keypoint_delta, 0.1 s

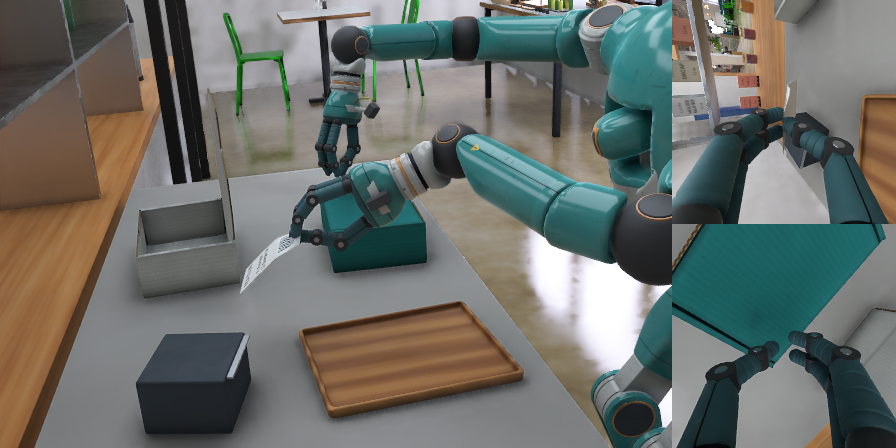R -29 420 1418, -17 96 -21, -61 -27 -74, 10, tips 0 -14 146, 12 13 147, -12 13 147. L -75 374 973, -91 42 3, 42 91 -1, 0, tips 0 6 145, 12 -7 146, -12 -6 147. Base. Camera 550, -3 35 94, 100 8 0

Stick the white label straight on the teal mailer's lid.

R500500500503500503497498497t500500499i500500500m500500500 L515498552503506496499498495t500490495i500509496m500509496 B500500500
